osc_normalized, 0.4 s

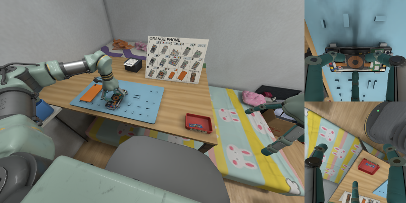R 334 -308 198, 0 0 -100, 0 100 0, 142, tips 0 -82 147, 71 41 147, -71 41 147. L 473 363 33, -1 0 -100, 87 50 -1, 52, tips 0 34 135, 29 -17 135, -29 -17 135. Base. Camera 100 20 501, 64 17 -75, 26 -97 0

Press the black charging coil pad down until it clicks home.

[0.000, 0.000, 0.000, 0.000, 0.000, 0.000, -1.00, 0.000, 0.000, 0.000, 0.000, 0.000, 0.000, 0.000, 0.000, 0.000, 0.001, -0.007, -0.002, 0.000, 0.000, 0.000, 0.60, 0.000, -0.075, -0.008, -0.061, 0.037, -0.012, 0.061, 0.038, -0.012, 0.000, 0.000, 0.000]
